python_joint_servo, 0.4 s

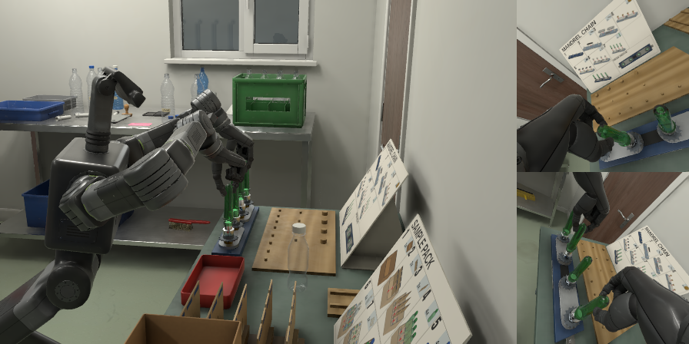R joints 136 50 -93 127 -85 67 -133, 410 -96 1033, 5 3 -100, 82 57 6, 8, tips 15 32 124, 16 65 125, 7 45 62, -11 43 56, -22 42 50. L joints 115 37 -70 116 78 -100 71, 463 101 1039, 0 0 -100, -100 8 0, 10, tips 16 -28 124, 16 -61 125, 6 -45 62, -10 -43 56, -22 -42 51. Torso joints 177. Base. Camera 310 -1473 1475, 13 95 -27, 99 -13 1
right.servo_j([2.372, 0.879, -1.619, 2.210, -1.485, 1.173, -2.318])
right.gripper.move(0.008)
right.move_thumb(0.015, 0.032, 0.124)
right.move_index(0.016, 0.065, 0.125)
right.move_middle(0.007, 0.045, 0.062)
right.move_ring(-0.011, 0.043, 0.056)
right.move_little(-0.022, 0.042, 0.050)
left.servo_j([2.009, 0.646, -1.225, 2.032, 1.360, -1.750, 1.245])
left.gripper.move(0.010)
left.move_thumb(0.016, -0.028, 0.124)
left.move_index(0.016, -0.061, 0.125)
left.move_middle(0.006, -0.045, 0.062)
left.move_ring(-0.010, -0.043, 0.056)
left.move_little(-0.022, -0.042, 0.051)
torso.move(0.177)
base.move(0.000, 0.000, 0.000)

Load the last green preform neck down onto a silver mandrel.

right.servo_j([2.353, 0.886, -1.630, 2.230, -1.515, 1.160, -2.304])
right.gripper.move(0.000)
right.move_thumb(0.016, 0.044, 0.121)
right.move_index(0.018, 0.053, 0.122)
right.move_middle(0.007, 0.045, 0.063)
right.move_ring(-0.011, 0.044, 0.056)
left.servo_j([2.016, 0.644, -1.220, 2.021, 1.365, -1.754, 1.237])
left.gripper.move(0.000)
left.move_thumb(0.016, -0.041, 0.121)
left.move_index(0.017, -0.048, 0.122)
left.move_little(-0.021, -0.042, 0.051)
